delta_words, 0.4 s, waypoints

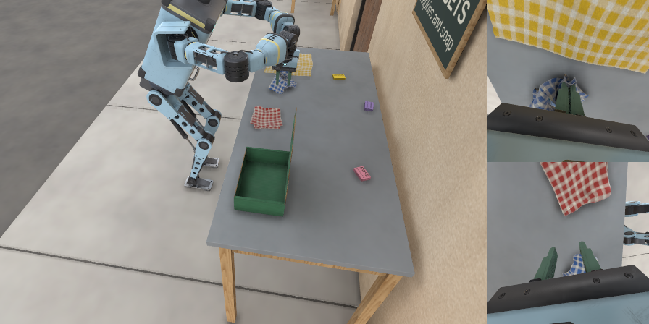R 190 838 1368, 0 100 1, -98 0 17, 43. L 241 928 1620, -5 96 -26, 99 0 -17, 2. Base. Camera 973, 0 71 70, 100 0 0

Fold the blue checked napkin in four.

R right 1 away 5 tipaway 0 L right 1 down 2 away 3 tipaway 0 close 2 B500500500
